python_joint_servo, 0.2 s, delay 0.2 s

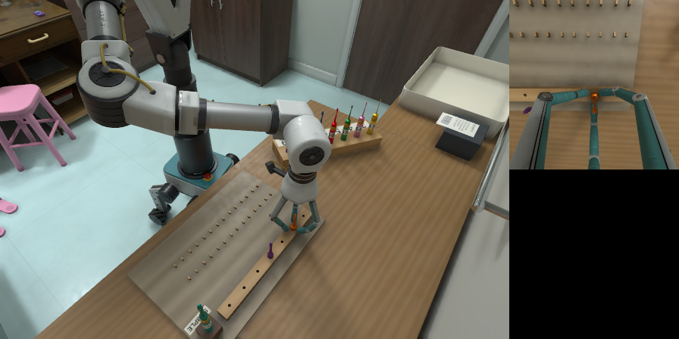R joints 66 50 -82 85 75 -78 -13, 614 -366 38, -1 0 -100, 67 74 0, 23, tips 0 -18 199, 16 9 199, -16 9 199. Torso joints 394. Base. Camera 724 -790 724, -31 60 -74, 89 45 -1
arm.servo_j([1.159, 0.880, -1.424, 1.479, 1.311, -1.366, -0.229])
arm.gripper.move(0.023)
arm.move_thumb(0.000, -0.018, 0.199)
arm.move_index(0.016, 0.009, 0.199)
arm.move_middle(-0.016, 0.009, 0.199)
torso.move(0.394)
base.move(0.000, 0.000, 0.000)

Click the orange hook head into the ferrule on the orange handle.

arm.servo_j([1.156, 0.879, -1.424, 1.479, 1.307, -1.362, -0.228])
arm.gripper.move(0.018)
arm.move_thumb(0.000, -0.014, 0.199)
arm.move_index(0.013, 0.007, 0.199)
arm.move_middle(-0.013, 0.007, 0.199)
